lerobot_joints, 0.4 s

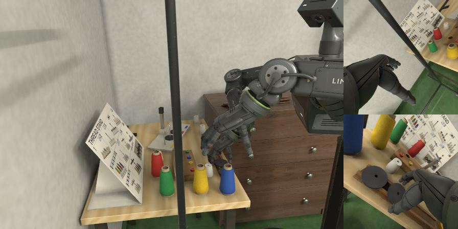R joints 78 25 -115 121 25 -71 98, 405 1 24, 0 1 -100, 95 32 0, 66, tips 13 0 104, 20 79 106, 5 78 105, -8 34 55, -18 33 50. L joints 52 118 -40 126 100 -57 20, 370 422 317, 0 0 -100, -100 0 0, 81, tips 13 10 103, 18 -89 104, 3 -90 105, -11 -90 102, -24 -88 86. Torso joints 680. Base. Camera 358 949 605, 24 -90 -35, -97 -24 -6
{"right_j1.pos": 78.2, "right_j2.pos": 24.5, "right_j3.pos": -115.2, "right_j4.pos": 120.7, "right_j5.pos": 24.6, "right_j6.pos": -71.3, "right_j7.pos": 98.0, "right_grip.pos": 82, "right_thumb_x.pos": 12.7, "right_thumb_y.pos": -0.3, "right_thumb_z.pos": 104.5, "right_index_x.pos": 20.0, "right_index_y.pos": 78.8, "right_index_z.pos": 105.5, "right_middle_x.pos": 5.3, "right_middle_y.pos": 78.4, "right_middle_z.pos": 105.0, "right_ring_x.pos": -8.4, "right_ring_y.pos": 33.9, "right_ring_z.pos": 55.2, "right_little_x.pos": -18.3, "right_little_y.pos": 32.7, "right_little_z.pos": 49.9, "left_j1.pos": 52.3, "left_j2.pos": 117.5, "left_j3.pos": -40.4, "left_j4.pos": 126.4, "left_j5.pos": 100.3, "left_j6.pos": -56.7, "left_j7.pos": 20.0, "left_grip.pos": 100, "left_thumb_x.pos": 12.6, "left_thumb_y.pos": 10.3, "left_thumb_z.pos": 103.3, "left_index_x.pos": 17.8, "left_index_y.pos": -89.0, "left_index_z.pos": 104.3, "left_middle_x.pos": 3.3, "left_middle_y.pos": -89.5, "left_middle_z.pos": 105.3, "left_ring_x.pos": -10.6, "left_ring_y.pos": -90.1, "left_ring_z.pos": 102.1, "left_little_x.pos": -23.7, "left_little_y.pos": -87.8, "left_little_z.pos": 85.8, "t1.pos": 679.8, "forward.pos": 0.0, "left.pos": 0.0, "turn_left.pos": 0.0}

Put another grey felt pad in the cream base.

{"right_j1.pos": 77.8, "right_j2.pos": 24.5, "right_j3.pos": -115.4, "right_j4.pos": 120.3, "right_j5.pos": 24.1, "right_j6.pos": -71.1, "right_j7.pos": 98.1, "right_grip.pos": 80, "right_thumb_x.pos": 12.6, "right_thumb_y.pos": 2.3, "right_thumb_z.pos": 104.5, "right_index_x.pos": 20.0, "right_index_y.pos": 76.9, "right_index_z.pos": 105.5, "right_middle_x.pos": 5.3, "right_middle_y.pos": 76.0, "right_middle_z.pos": 105.0, "right_ring_x.pos": -8.5, "right_ring_y.pos": 33.9, "right_ring_z.pos": 55.1, "right_little_x.pos": -17.9, "right_little_y.pos": 33.2, "right_little_z.pos": 49.6, "left_j1.pos": 52.3, "left_j2.pos": 117.5, "left_j3.pos": -40.4, "left_j4.pos": 126.4, "left_j5.pos": 100.3, "left_j6.pos": -56.7, "left_j7.pos": 20.0, "left_grip.pos": 100, "left_thumb_x.pos": 12.6, "left_thumb_y.pos": 10.3, "left_thumb_z.pos": 103.3, "left_index_x.pos": 17.8, "left_index_y.pos": -89.0, "left_index_z.pos": 104.3, "left_middle_x.pos": 3.3, "left_middle_y.pos": -89.5, "left_middle_z.pos": 105.3, "left_ring_x.pos": -10.6, "left_ring_y.pos": -90.1, "left_ring_z.pos": 102.1, "left_little_x.pos": -23.7, "left_little_y.pos": -87.8, "left_little_z.pos": 85.8, "t1.pos": 679.9, "forward.pos": -0.1, "left.pos": 0.0, "turn_left.pos": 0.0}
